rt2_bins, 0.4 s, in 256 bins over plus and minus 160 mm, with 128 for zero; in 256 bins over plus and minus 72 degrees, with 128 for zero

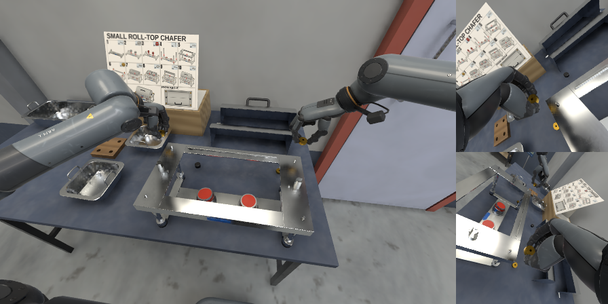R 561 -172 245, 1 1 -100, 28 96 1, 17, tips 17 31 123, 25 66 125, 6 63 123, -14 43 56. L 567 287 223, 0 1 -100, -100 5 0, 17, tips 17 -32 123, 25 -66 124, 6 -65 124, -14 -42 56. Base. Camera 131 10 603, 70 8 -71, 12 -99 0

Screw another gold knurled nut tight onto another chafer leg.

0 104 137 119 128 128 149 250 128 127 128 128 128 128 128 128 128 128 128 128 119 112 144 128 128 156 248 128 128 128 128 128 128 128 128 128 128 128 128 128 128 128
